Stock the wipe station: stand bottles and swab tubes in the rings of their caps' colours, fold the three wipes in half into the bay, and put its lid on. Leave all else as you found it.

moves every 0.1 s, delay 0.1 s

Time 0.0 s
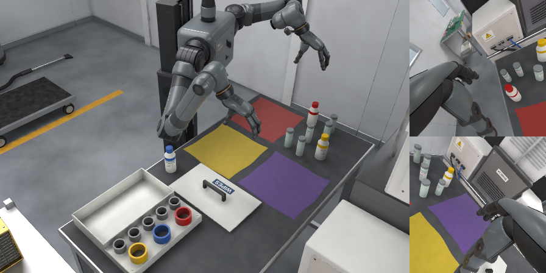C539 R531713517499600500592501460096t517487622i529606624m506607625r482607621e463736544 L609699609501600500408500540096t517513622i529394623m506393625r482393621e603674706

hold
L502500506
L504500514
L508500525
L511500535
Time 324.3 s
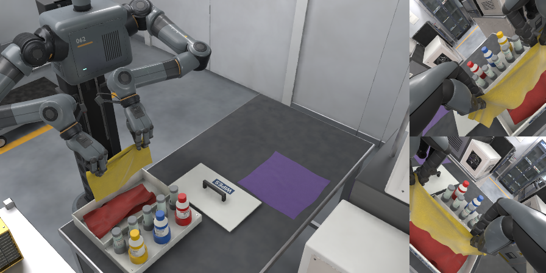C539 R415712458499600500586501448000t515535623i524549624m506550624r486543556e309683493 L444711487501600501439500579000t517464625i524450625m506451625r486457556e490674574

R490500491 L491500492
R495500495 L496500496
hold
hold
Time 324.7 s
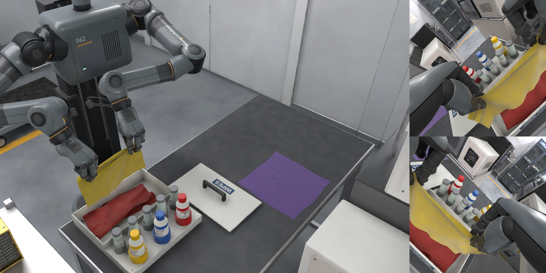C539 R410712453499600500586501448000t515535623i524549624m506550624r486543556e306682494 L439711483501600501439500579000t517464625i524450625m506451625r486457556e485673569

hold
hold
hold
hold
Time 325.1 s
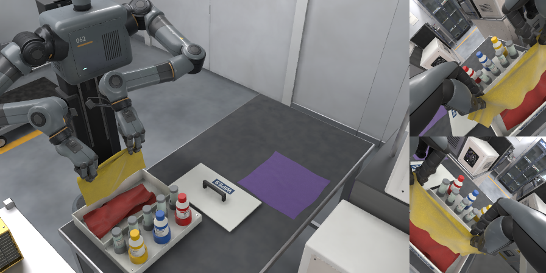C539 R410712453499600500586501448000t515535623i524549624m506550624r486543556e307682494 L439711483501600500439500579000t517464625i524450625m506451625r486457556e486673569

hold
R498504501 L498505501
R496509502 L495510501500501500500
R494512503501499500500 L494512501
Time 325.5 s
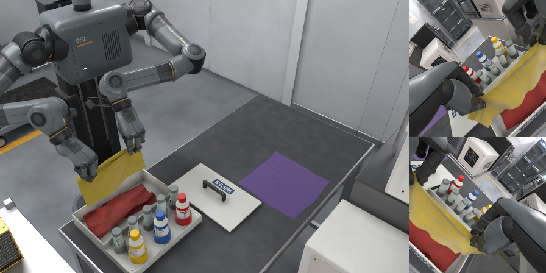C539 R410713453499600500586501448000t515535623i524549624m506550624r486543556e306682495 L438712483501600500439500579000t517464625i524450625m506451625r486457556e485674569

R494512503 L494512501499502500500
R495512502501499500500 L494512501
R496512503 L494512502
R497514503500499500500 L496515502
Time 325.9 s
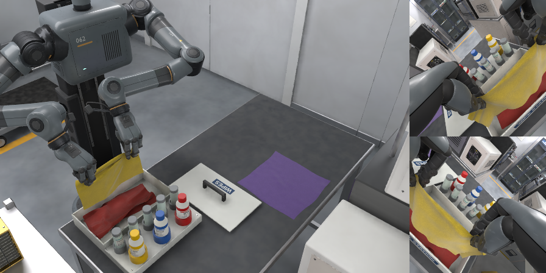C539 R407718454499600501586502449000t515535623i524549624m506550624r486543556e304683498 L436717483501600500441501581000t517464625i524450625m506451625r486457556e484676569

R498516503 L497517502
R498517502 L497517502e499504501
R497518502 L497518503
R497517502 L497518503
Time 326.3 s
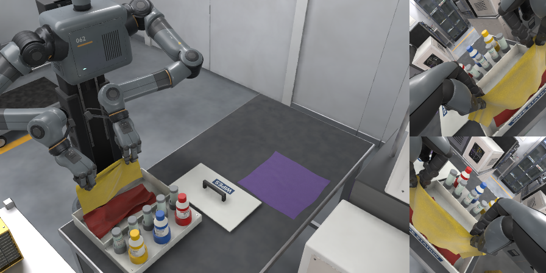C539 R406725456499600501587502450000t515535623i524549624m506550624r486543556e303686501 L434725484501600500441501581000t517464625i524450625m506451625r486457556e483679570

R498516502 L497517502
R500515501 L500515501
R502514499 L501514500
R503513498 L502513498
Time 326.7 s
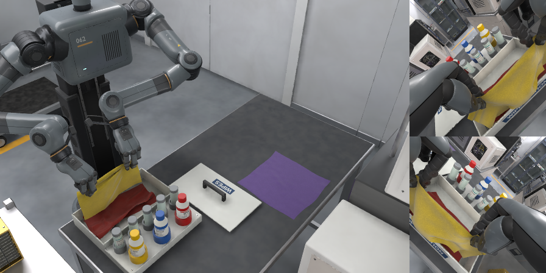C539 R405732456499600501587502450000t515535623i524549624m506550624r486543556e303688503 L434732485501600500441501581000t517464625i524450625m506451625r486457556e482682571

R503513497 L503513497
R506512494 L506513495
R510512491 L509514492
R512513490 L511513490e500499499
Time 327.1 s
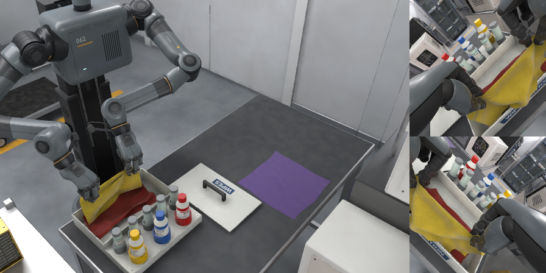C539 R407737455499600501587502450000t515535623i524549624m506550624r486543556e305690502 L435737483501600500441501581000t517464625i524450625m506451625r486457556e481684571

R512514490 L511513490
R512514489 L512513490
R512513489500500500500 L511513490
R513513488 L512513489
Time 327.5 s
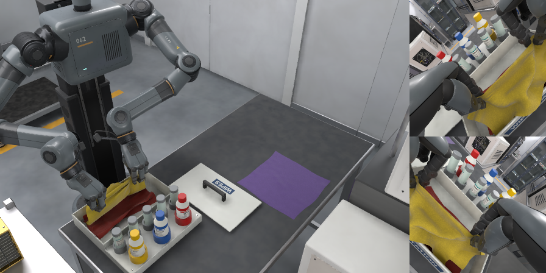C539 R412743450498600501587502450000t515535623i524549624m506550624r486543556e311694500 L440743479501600500441501581000t517464625i524450625m506451625r486457556e481684571

R513513488 L512513489
R512513489 L512513490
R511512491 L511511490
R510512491 L510511491
